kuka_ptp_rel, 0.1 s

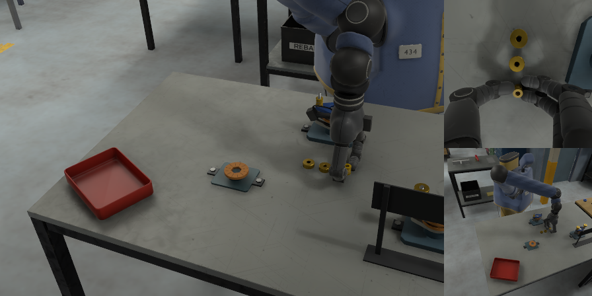R joints -16 136 20 119 -64 36 -1, 608 -436 4, 0 1 -100, -81 59 1, 10, tips 0 -18 159, 15 15 160, -15 15 160. Torso joints 371. Base. Camera 1473 -818 773, -80 10 -59, 19 98 -8

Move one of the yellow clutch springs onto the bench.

PTP_REL {A1 0.01, A2 0.06, A3 0.07, A4 0.01, A5 0.00, A6 0.08, A7 0.07}
GRIP(11.0)
SET_thumb({thumb_x 0.0, thumb_y -1.5, thumb_z 0.3})
SET_index({index_x 0.0, index_y 0.9, index_z 0.0})
SET_middle({middle_x 0.0, middle_y 2.0, middle_z 0.5})
